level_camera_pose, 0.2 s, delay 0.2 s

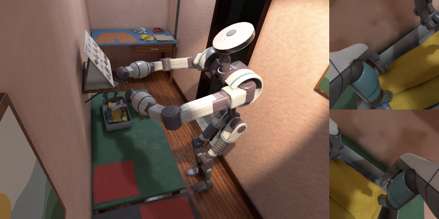R -384 1012 1382, -1 100 -1, -91 -1 -42, 22, tips 21 36 153, 30 79 154, 6 79 154. L -307 1051 1202, -5 100 -1, 97 5 25, 52, tips 21 -22 153, 30 -94 155, 6 -94 154. Base. Camera 1110, 4 62 78, 100 -7 0
R404753595499600499409499458022t500500500i500500500m500500500 L423763551495600499597505525052t500500500i500500500m500500500 B500500500

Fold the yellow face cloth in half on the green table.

Rm500501500 L427763548492600498596508525052
